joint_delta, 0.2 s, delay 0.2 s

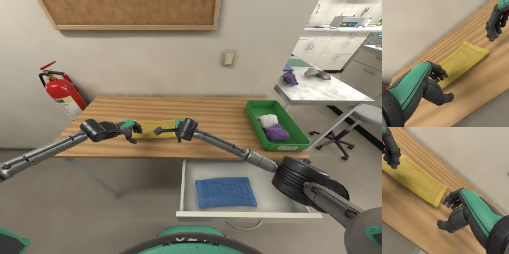R joints 48 16 -68 92 12 -67 63, 523 61 891, 12 12 -99, 98 15 14, 45, tips 15 17 124, 21 77 126, 4 77 125, -12 78 122, -28 79 109. L joints 34 66 -50 106 45 -38 38, 515 269 891, 11 -13 -99, -98 14 -13, 46, tips 15 -16 125, 21 -77 126, 4 -78 126, -12 -78 122, -28 -79 109. Torso joints 325. Base. Head 0 43. Camera 105 0 1383, 70 0 -72, 0 -100 0

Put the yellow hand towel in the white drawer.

R542377491320481554499502t500499500i500501500m500500500r500500500l500501500 L542484485382616551354501t500501500i500499500m500500500r500499500l500499500 B500500500
